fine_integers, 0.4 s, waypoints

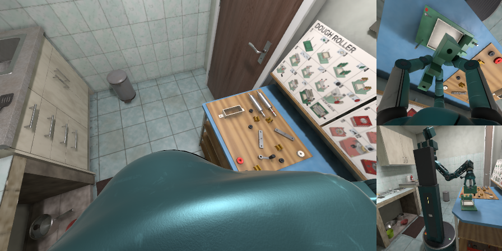R -130 -462 190, 0 0 -100, 99 10 0, 24, tips 0 -25 152, 15 9 150, -15 9 150. Base. Camera 91 -23 781, 45 -16 -88, -34 -94 0
-12955,-46163,18988,-21062,-23287,58,2355,0,-2462,15244,1545,892,14978,-1538,888,14985,0,0,0

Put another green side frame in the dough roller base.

-19682,-44870,17908,-20546,-23822,48,893,0,-1197,14724,733,443,14557,-717,433,14556,-2,0,0
